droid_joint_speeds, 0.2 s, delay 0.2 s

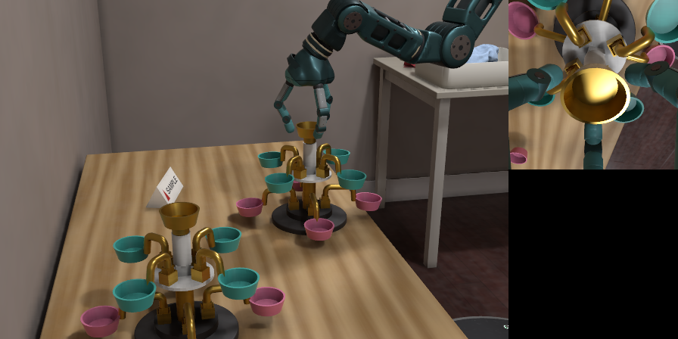R joints -20 30 86 -21 -81 -149, 573 139 213, 0 1 -100, -97 25 0, 63, tips 0 -39 152, 35 20 152, -34 20 152. Torso joints 786. Base. Camera 779 1456 598, -6 -94 -34, -100 7 -2

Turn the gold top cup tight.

[-0.14, 0.10, -0.17, -0.68, -0.21, 0.99, 0.76, 0.000, -0.016, -0.005, 0.009, 0.006, -0.005, -0.008, 0.008, -0.005, 0.000, 0.000, 0.000, 0.00]
